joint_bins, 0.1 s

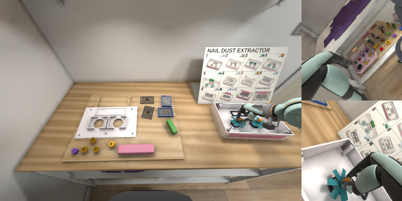R joints 30 104 -43 114 86 -31 31, 460 -421 859, 0 0 -100, 98 22 0, 3, tips 13 27 105, 13 48 106, 6 37 53. L joints -37 25 -17 81 39 9 -22, 70 331 469, 0 0 -100, -100 0 0, 81, tips 13 10 103, 18 -89 104, 3 -89 105. Torso joints 195. Base. Head 0 38. Camera 173 -1 1312, 66 0 -75, 0 -100 0

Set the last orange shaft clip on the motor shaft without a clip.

128 128 128 128 128 128 128 0 128 125 129 128 131 129 128 128 128 128 128 128 128 128 128 128 255 128 128 128 128 128 128 128 128 128 128 128 128 128 128 128
